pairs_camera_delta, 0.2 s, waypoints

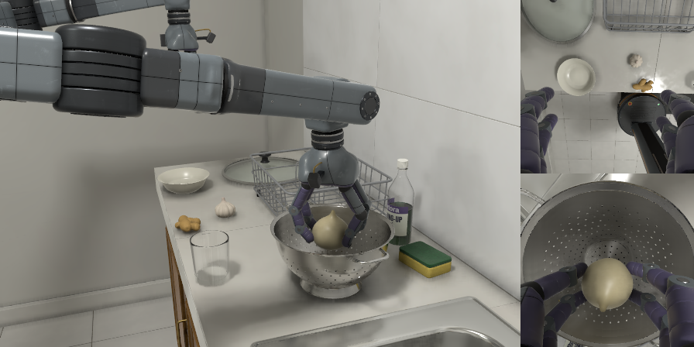R 139 115 977, 8 94 34, -91 -6 40, 54, tips 23 -37 175, 22 36 175, -22 37 175, -22 -36 175. L -204 -221 1352, 4 95 31, 28 29 -91, 151, tips 22 88 176, 22 -88 176, -22 -88 176, -22 88 176. Camera 535, -3 -95 -32

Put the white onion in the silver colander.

R: position x=+1 y=+26 z=+8 rotation rx=+0.0 ry=+0.0 rz=-0.1 grip=-14 thumb thumb_x=+0 thumb_y=+15 thumb_z=-3 index index_x=+0 index_y=-20 index_z=-5 middle middle_x=+0 middle_y=-21 middle_z=-5 ring ring_x=+0 ring_y=+20 ring_z=-5 | L: position x=+0 y=+0 z=-1 rotation rx=+0.1 ry=+0.0 rz=+0.1
